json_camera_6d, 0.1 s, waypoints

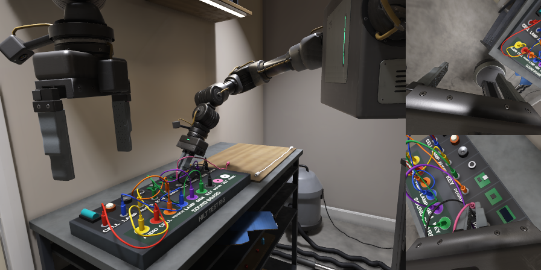R -77 121 865, -42 89 -17, -59 -13 80, 11. L -133 24 331, 5 98 19, 25 -20 95, 110. Base. Camera 364, -5 -98 -19
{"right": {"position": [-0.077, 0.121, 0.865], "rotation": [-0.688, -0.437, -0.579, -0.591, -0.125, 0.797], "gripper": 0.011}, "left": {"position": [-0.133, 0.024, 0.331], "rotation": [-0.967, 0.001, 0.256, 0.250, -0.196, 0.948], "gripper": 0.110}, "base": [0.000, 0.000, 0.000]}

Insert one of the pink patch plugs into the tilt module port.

{"right": {"position": [-0.076, 0.130, 0.868], "rotation": [-0.682, -0.438, -0.585, -0.599, -0.124, 0.791], "gripper": 0.000}, "left": {"position": [-0.133, 0.024, 0.331], "rotation": [-0.967, 0.001, 0.255, 0.250, -0.196, 0.948], "gripper": 0.110}, "base": [0.000, 0.000, 0.000]}
